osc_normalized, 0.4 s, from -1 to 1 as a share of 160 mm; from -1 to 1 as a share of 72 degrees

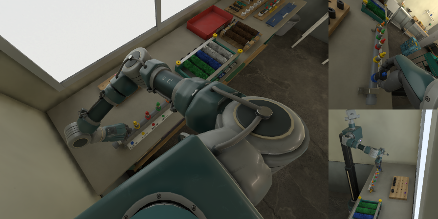R 348 51 108, -1 0 -100, -21 -98 0, 24, tips 15 27 124, 24 67 125, 6 66 125, -10 40 64, -21 39 58. Base. Head -34 66. Camera 103 -35 753, 33 -23 -91, -57 -82 0

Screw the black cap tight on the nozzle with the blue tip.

[0.000, -0.006, -0.006, -0.001, 0.001, -0.449, 0.81, 0.004, 0.006, -0.002, 0.001, -0.007, -0.002, 0.000, 0.000, 0.000, 0.001, 0.000, -0.024, 0.000, 0.000, -0.022, 0.000, 0.000, 0.000, 0.000, 0.000]
